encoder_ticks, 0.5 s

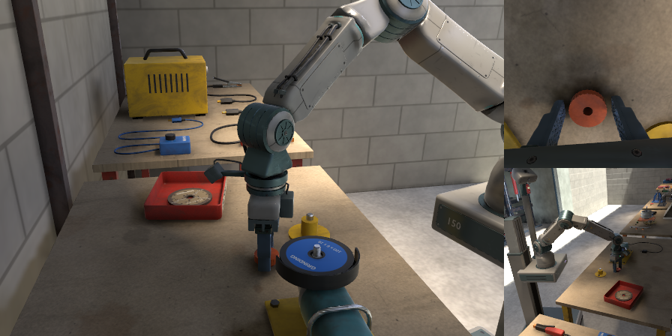R joints 37 49 44 90 -38 57 -129, 621 -80 18, 0 1 -100, -53 -85 0, 54. Torso joints 449. Camera 918 487 424, -40 -84 -36, -90 43 -1
2463,2607,2546,3071,1614,2696,582,54,449

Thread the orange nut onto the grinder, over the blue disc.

2468,2594,2553,3071,1622,2708,577,31,449
